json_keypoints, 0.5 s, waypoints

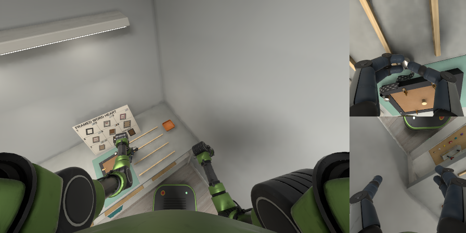R 368 -218 110, 9 2 -100, -6 100 2, 111, tips 0 -65 146, 12 64 147, -12 63 146. L 392 361 21, 1 -1 -100, -98 -21 -1, 6, tips 0 8 127, 12 -15 131, -12 -15 130. Base. Head 0 55. Camera 105 0 1018, 57 0 -82, 0 -100 0
{"right": {"points": [357.5, -220.7, 229.8, 371.9, -283.7, 109.2, 364.3, -152.7, 111.3], "thumb": [0.0, -64.8, 145.7], "index": [11.5, 63.8, 146.9], "middle": [-11.5, 63.3, 146.3]}, "left": {"points": [390.6, 362.0, 141.1, 379.4, 358.6, 20.9, 404.7, 364.1, 21.2], "thumb": [0.0, 8.0, 127.3], "index": [11.5, -14.7, 131.1], "middle": [-11.5, -15.4, 130.1]}, "base": [0.0, 0.0, 0.000], "head": [-0.002, 0.959]}

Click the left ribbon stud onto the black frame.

{"right": {"points": [357.9, -220.6, 229.5, 372.2, -283.5, 108.9, 364.6, -152.5, 111.1], "index": [11.5, 64.2, 146.7], "middle": [-11.5, 63.4, 146.2]}, "left": {"points": [448.4, 467.2, 152.0, 450.8, 463.7, 31.6, 469.2, 456.1, 33.9], "thumb": [0.0, 4.5, 125.7], "index": [11.5, -9.1, 128.2], "middle": [-11.5, -11.6, 128.5]}, "base": [-0.1, 0.2, 0.000]}
